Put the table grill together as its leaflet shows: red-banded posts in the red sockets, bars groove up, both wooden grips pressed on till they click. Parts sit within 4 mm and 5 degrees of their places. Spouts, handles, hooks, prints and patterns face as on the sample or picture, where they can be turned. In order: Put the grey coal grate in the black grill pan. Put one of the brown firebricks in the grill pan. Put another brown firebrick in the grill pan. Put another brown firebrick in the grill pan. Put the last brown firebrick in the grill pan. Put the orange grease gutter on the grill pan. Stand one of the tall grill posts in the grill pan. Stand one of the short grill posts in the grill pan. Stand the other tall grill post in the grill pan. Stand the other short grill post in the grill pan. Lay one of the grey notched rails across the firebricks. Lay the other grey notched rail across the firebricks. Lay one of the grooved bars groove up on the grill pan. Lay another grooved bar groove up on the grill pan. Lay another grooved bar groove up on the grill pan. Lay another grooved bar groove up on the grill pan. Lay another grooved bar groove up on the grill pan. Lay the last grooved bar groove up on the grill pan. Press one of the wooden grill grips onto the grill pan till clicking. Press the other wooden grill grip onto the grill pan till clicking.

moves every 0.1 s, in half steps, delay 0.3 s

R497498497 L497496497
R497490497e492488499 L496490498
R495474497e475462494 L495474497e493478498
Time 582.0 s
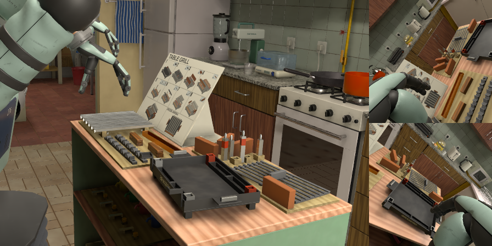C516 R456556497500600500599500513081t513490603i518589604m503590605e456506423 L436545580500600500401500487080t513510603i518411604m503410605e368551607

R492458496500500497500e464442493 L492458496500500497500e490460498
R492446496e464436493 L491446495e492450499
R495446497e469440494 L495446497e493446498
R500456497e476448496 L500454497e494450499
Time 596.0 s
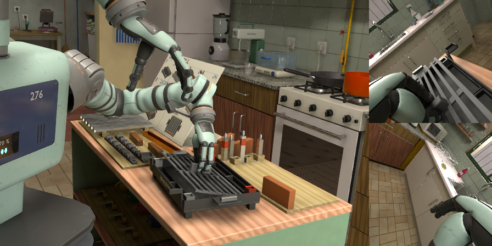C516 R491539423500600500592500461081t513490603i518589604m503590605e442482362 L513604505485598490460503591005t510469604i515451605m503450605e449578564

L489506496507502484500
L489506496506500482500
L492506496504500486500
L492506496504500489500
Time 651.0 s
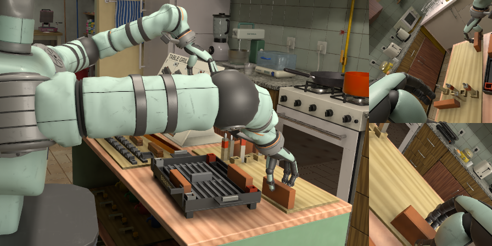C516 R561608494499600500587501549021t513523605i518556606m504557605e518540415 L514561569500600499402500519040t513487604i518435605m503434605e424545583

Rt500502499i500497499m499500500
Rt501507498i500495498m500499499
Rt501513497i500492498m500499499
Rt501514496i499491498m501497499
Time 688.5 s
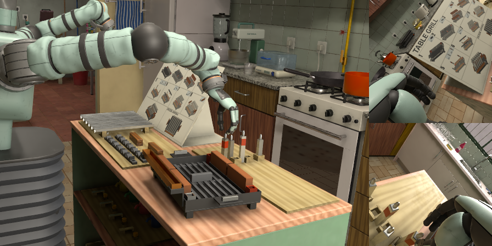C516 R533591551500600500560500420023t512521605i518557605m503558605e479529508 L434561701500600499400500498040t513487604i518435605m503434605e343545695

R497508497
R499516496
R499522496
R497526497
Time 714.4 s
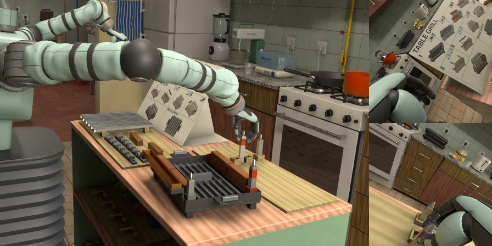C516 R546600558494597523597500525009t513530605i517551605m504551605e476537490 L434561700500600499400500498040t513487604i518435605m503434605e343545695

R496466498
R489454493
R480446485
R461452470502502499500
R441464455502504499500
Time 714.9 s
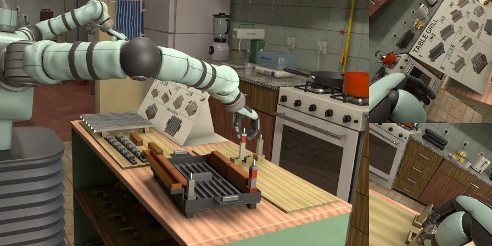C516 R546596558494597523597500525009t513530605i517551605m504551605e476535490 L434561700500600499400500498040t513487604i518435605m503434605e343545695

R429470444500506500500
R425472442500506500500
R429482447500504503500
R442494457500504503500
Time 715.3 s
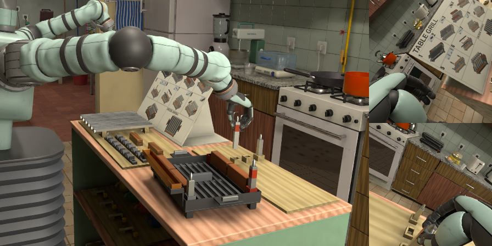C516 R539587552495597524597499523009t513530605i517551605m504551605e470529480 L434561701500600499400500498040t513487604i518435605m503434605e343545695

R466510474
R486520488
R495514497
R497502500
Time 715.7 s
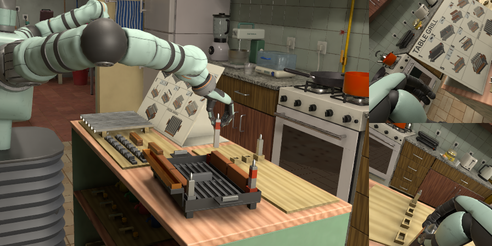C516 R524584541496597524598499519009t513530605i517551605m504551605e460525467 L434561700500600499400500498040t513487604i518435605m503434605e344545695

hold
hold
hold
R497496500500498500500
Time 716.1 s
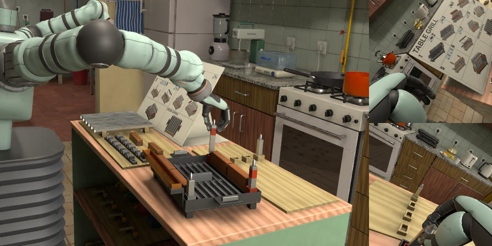C516 R523587540496597524598500519009t513530605i517551605m504551605e459526466 L435561701500600499400500498040t513487604i518435605m503434605e344545695

R498496501500486497500
R498498501499474496500e500498500
R497500500499472496500
R497500500499478496500
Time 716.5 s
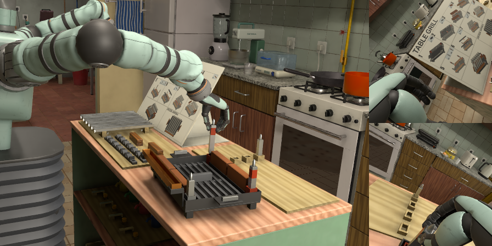C516 R522587540495597524598500519009t513530605i517551605m504551605e459526466 L434561700500600499400500498040t513487604i518435605m503434605e344545695

R497504500499488498500
R497506500500496500500
R499508498
R499508498
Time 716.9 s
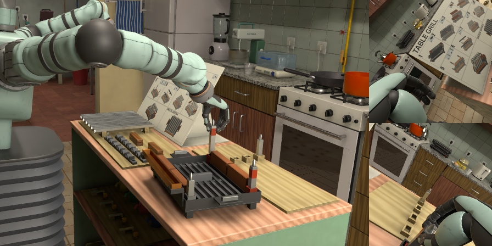C516 R522587540494597522593497537009t513530605i517551605m504551605e458526465 L434561700500600499400500498040t513487604i518435605m503434605e344545695

R497508500
R497506500
R499506498
R499508498
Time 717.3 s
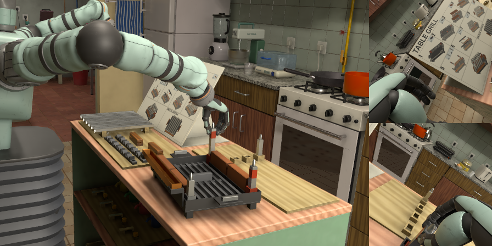C516 R523590540494597522592497539009t513530605i517551605m504551605e459527465 L434561700500600499400500498040t513487604i518435605m503434605e344545695

R497508500
R497506500
R499506498
R499508498
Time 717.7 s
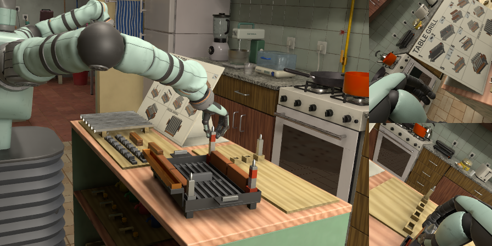C516 R523592540494597522592497539009t513530605i517551605m504551605e459527466 L434561700500600499400500498040t513487604i518435605m503434605e344545695

R499508498
R497506500
R497502500
hold
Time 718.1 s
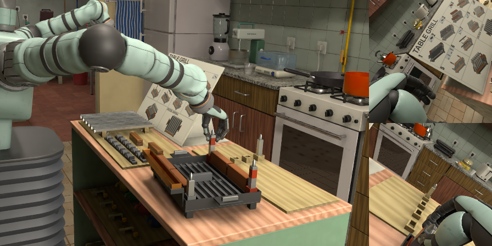C516 R523594540494597522592497539009t513530605i517551605m504551605e460528466 L434561700500600499400500498040t513487604i518435605m503434605e344545695

hold
Rt500506498i500497499m500498499
R499500498t500499500i500499500m500499500
Ri500501500m500501500
Rt500499500i500502500m500502500
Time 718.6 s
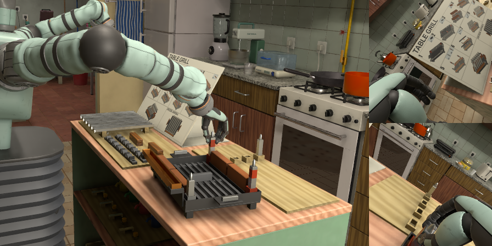C516 R522596540494597522592497539009t513529605i517551605m504551605e460529466 L434561700500600499400500498040t513487604i518435605m503434605e344545695

Rt500498500i500503500m500503500
Rt500497500i500503500m500503500
Ri500503500m500503500
Rt500497500i500501500
Rm500501500
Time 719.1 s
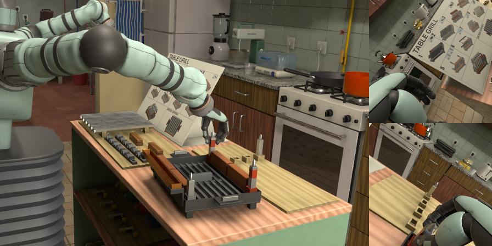C516 R523596540494597522592497539014t513527605i517554605m504553605e460529466 L434561700500600499400500498040t513487604i518435605m503434605e344545695

hold
R497488500
R497472500
R504454502499500498500
R513438510496500498500
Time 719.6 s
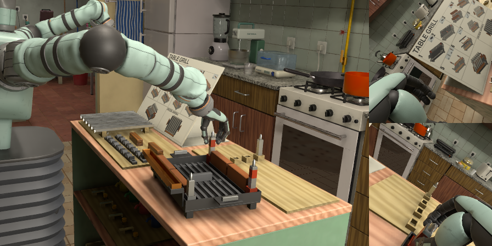C516 R522596540494597522592497539019t513524605i517555605m504556605e460529466 L434561700500600499400500498040t513487604i518435605m503434605e344545695

R534446526488500497500t500498500i500502500m500502500e527482540
R562474545477502493500
R579496557471504490500
R583508562470504488500
